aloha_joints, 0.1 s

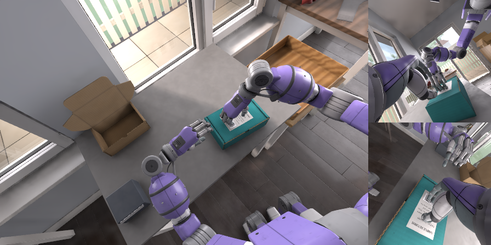R joints 82 16 -48 91 67 -93 -35, 492 13 94, 1 -17 -99, -3 99 -17, 41, tips 15 17 125, 21 74 125, 4 73 125, -13 77 121. L joints 44 30 5 93 116 -83 -70, 472 166 151, 14 -78 -61, -12 60 -79, 41, tips 15 -19 124, 21 -75 125, 4 -75 126, -12 -76 122. Torso joints 388. Base. Camera 229 276 795, 45 -8 -89, -44 -89 -14
[0.766, 0.529, 0.091, 1.617, 2.028, -1.457, -1.226, 0.43, 0.015, -0.019, 0.124, 0.021, -0.075, 0.125, 0.004, -0.075, 0.126, -0.012, -0.076, 0.122, 1.433, 0.276, -0.839, 1.596, 1.176, -1.624, -0.609, 0.43, 0.015, 0.017, 0.125, 0.021, 0.074, 0.125, 0.004, 0.073, 0.125, -0.013, 0.077, 0.121, 0.388, 0.000, 0.000, 0.000]

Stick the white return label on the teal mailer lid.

[0.598, 0.601, 0.240, 1.820, 2.000, -1.341, -1.109, 0.43, 0.015, -0.019, 0.124, 0.021, -0.075, 0.125, 0.004, -0.076, 0.125, -0.012, -0.076, 0.122, 1.438, 0.245, -0.856, 1.572, 1.158, -1.616, -0.600, 0.52, 0.015, 0.017, 0.125, 0.021, 0.082, 0.126, 0.004, 0.081, 0.126, -0.013, 0.077, 0.121, 0.388, 0.000, 0.000, 0.000]
